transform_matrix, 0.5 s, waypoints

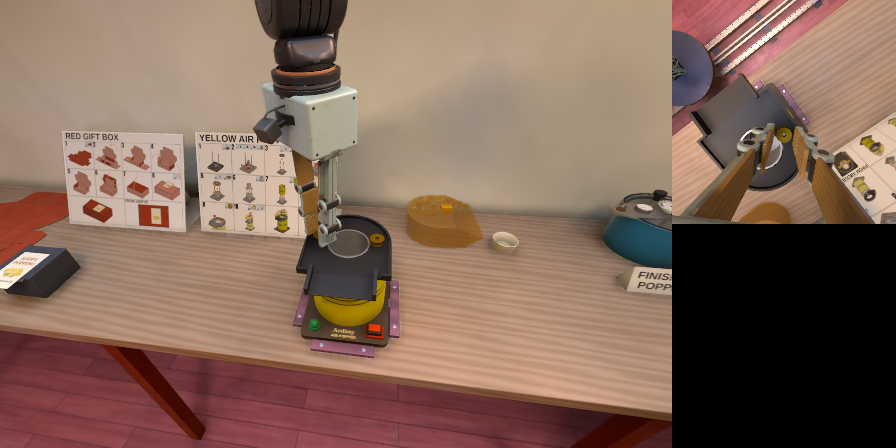R 619 451 201, 0 0 -100, 70 72 0, 33. Base. Camera 202 349 545, 77 13 -62, 14 -99 -3
matrix: -0.716 0.698 -0.004 0.619 0.698 0.716 -0.002 0.451 0.001 -0.004 -1.000 0.201; gripper: 0.033
base: 0.000 0.000 0.000

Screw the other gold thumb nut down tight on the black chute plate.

matrix: -0.715 0.699 -0.004 0.619 0.699 0.715 -0.002 0.451 0.001 -0.004 -1.000 0.199; gripper: 0.000
